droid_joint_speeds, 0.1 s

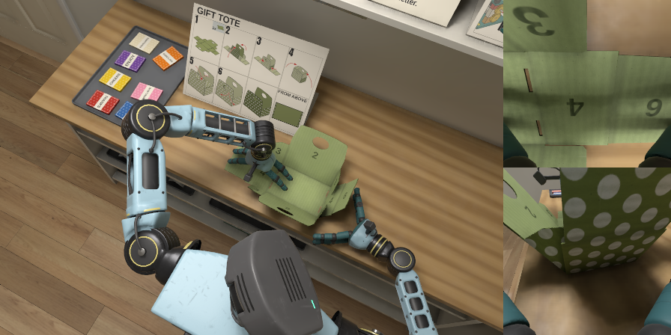R joints 0 52 -26 113 125 -40 5, 418 -86 832, 27 95 -17, 96 -28 0, 112, tips 19 -93 114, 19 95 113, -19 94 113, -19 -94 113. L joints 110 37 -129 104 -79 61 147, 457 165 796, 0 0 -100, 3 100 0, 112, tips 19 94 113, 19 -94 113, -19 -93 114, -19 96 111. Torso joints 603. Base. Camera -18 -29 1929, 38 18 -91, 45 -89 1

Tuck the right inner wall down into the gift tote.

[0.47, -0.33, -0.22, -0.44, -0.14, -0.18, 0.11, 0.00, 0.000, 0.000, 0.000, 0.000, 0.000, 0.000, 0.000, 0.000, 0.000, 0.000, 0.000, 0.000, 0.00, 0.00, 0.00, 0.00, 0.00, 0.00, 0.00, 0.00, 0.000, 0.000, 0.000, 0.000, 0.000, 0.000, 0.000, 0.000, 0.000, 0.000, -0.006, 0.011, 0.000, 0.000, 0.000, 0.00]
